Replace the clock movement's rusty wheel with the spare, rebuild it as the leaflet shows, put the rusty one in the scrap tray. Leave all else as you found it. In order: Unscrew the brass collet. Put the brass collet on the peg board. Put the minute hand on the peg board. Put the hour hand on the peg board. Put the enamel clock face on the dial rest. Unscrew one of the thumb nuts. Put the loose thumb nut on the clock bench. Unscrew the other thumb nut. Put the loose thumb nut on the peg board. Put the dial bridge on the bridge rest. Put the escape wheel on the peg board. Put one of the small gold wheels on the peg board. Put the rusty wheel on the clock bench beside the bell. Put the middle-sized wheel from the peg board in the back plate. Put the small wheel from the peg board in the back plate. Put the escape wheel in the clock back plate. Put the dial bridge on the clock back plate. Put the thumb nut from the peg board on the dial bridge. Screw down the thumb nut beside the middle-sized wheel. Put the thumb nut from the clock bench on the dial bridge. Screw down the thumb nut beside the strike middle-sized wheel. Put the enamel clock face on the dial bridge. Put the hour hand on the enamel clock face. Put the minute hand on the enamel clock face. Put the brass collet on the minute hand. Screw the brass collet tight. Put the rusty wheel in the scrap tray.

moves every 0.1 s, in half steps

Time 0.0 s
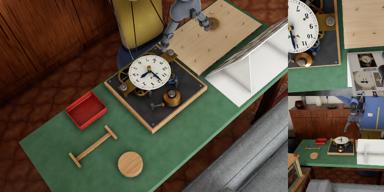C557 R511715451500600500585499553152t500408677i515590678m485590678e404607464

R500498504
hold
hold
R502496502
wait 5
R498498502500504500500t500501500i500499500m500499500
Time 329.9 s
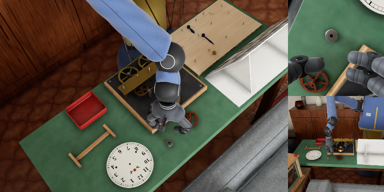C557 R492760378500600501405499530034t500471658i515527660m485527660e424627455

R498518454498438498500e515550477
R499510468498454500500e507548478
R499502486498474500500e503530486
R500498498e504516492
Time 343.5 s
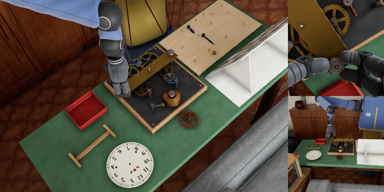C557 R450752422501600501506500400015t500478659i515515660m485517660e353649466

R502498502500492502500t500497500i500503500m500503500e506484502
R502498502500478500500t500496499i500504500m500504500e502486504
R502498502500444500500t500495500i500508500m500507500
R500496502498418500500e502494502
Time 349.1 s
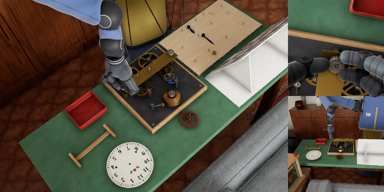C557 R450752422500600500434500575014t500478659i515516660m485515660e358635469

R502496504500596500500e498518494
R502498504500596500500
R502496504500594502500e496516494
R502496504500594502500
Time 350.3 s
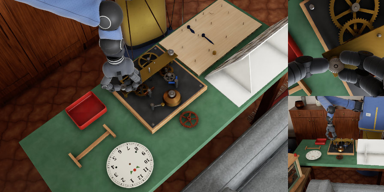C557 R450752422500600500600500509014t500478659i515515659m485514660e355644467

R504496504500596500500
R504496504500596500500e498512496
R504496504500594500500
R504496504500594500500
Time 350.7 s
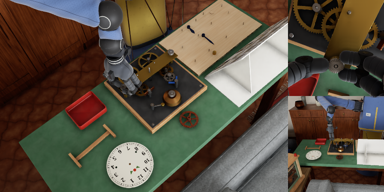C557 R450752422500600500585500447014t500478659i515515659m485515660e354646466

R504498502500596500500e500512496
R504496502500596502500
R504496504500594502500t500507497i500497499m500497498
R504498502500582500500e496510498
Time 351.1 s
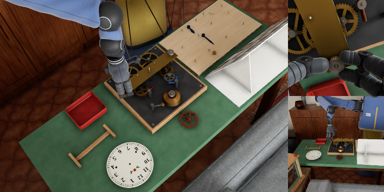C557 R450752422500600500520500402014t500478659i515515660m485515660e354649466

R504496502500546500500
hold
hold
Rt500506497
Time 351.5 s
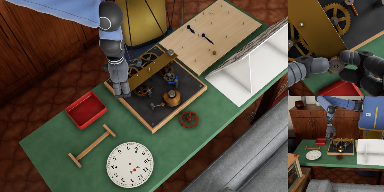C557 R450752422500600501507501400014t500478659i515515660m485515660e354648466

R504496502498494500500t500503499i500499500m500499500e502492502
R502496502498490500500t500499500i500501500m500501500e504480506
R502496502500484500500t500498500i500502500m500502500e504478506
R502496502500454500500t500497500i500503500m500503500
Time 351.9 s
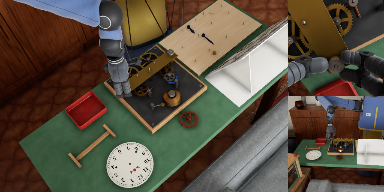C557 R450752422500600500519500402018t500476659i515517660m485517660e355645467

R502498502500422500500t500496500i500504500m500504500
R500498502500410500500t500495500i500507500m500507500e504492502
R500496502500406500500t500498500
R502494502500406500500t500501500e504490502
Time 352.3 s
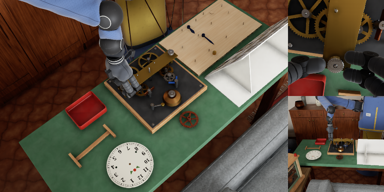C557 R450752421500600500571500430028t500472659i515522660m485523660e355642467

R500498504500406500500
R502498502500408500500e502490502
R502496502500406500500
R502494502500404500500
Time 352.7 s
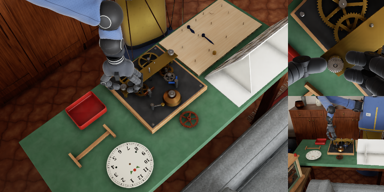C557 R450752421500600500600500504027t500474659i515524660m485524660e356640468

R500498504500406500500e504490502
R500498502500406500500
R502496502500408500500e500504498
R502496502500410500500
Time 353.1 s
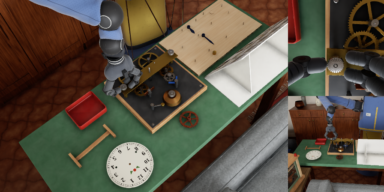C557 R450752422500600501573500569027t500474659i515524660m485524660e357638468

R500496502498410500500
R500496502498408500500e502490504
R502496504500406500500
R502496504500404500500e506490502
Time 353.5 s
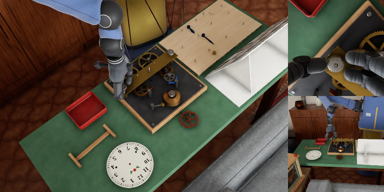C557 R450752422500600500509500600027t500474659i515524660m485524660e357636469

R500498502500404500500
R502496502500406500500e506488502
R500496502500406500500
R500496502500404500500e506488504
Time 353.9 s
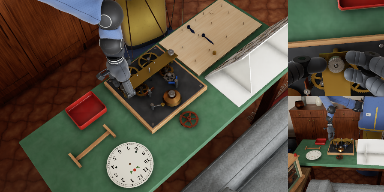C557 R450752421500600500440500580027t500474659i515524660m485524660e359633470

R500498502500404500500
R502496504500404500500e504486504
R502496504500406500500
R502496502500406500500e506488502
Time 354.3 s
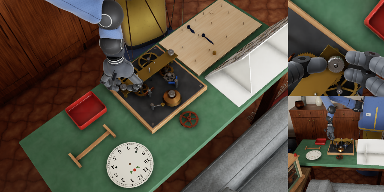C557 R450752422500600500404500528027t500474659i515524660m485524660e360629471

R502498502500404500500
R500496502500404500500e504484506
R500496502500404498500
R500496502500404500500e508486504
